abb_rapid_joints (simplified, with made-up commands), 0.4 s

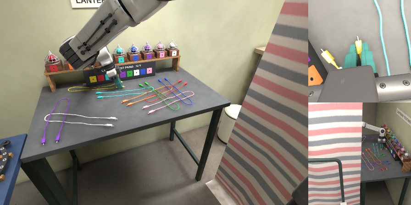R joints -49 55 88 57 -79 -73 98, 852 38 839, -4 -33 -94, -97 24 -4, 11. Torso joints 553. Base. Camera -33 187 1309, 76 -33 -56, -39 -92 1
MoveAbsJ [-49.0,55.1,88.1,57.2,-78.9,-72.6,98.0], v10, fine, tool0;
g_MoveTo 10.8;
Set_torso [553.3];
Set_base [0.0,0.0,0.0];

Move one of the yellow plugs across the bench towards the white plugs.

MoveAbsJ [-54.0,59.5,89.5,67.5,-81.2,-78.0,95.1], v150, fine, tool0;
g_MoveTo 0.1;
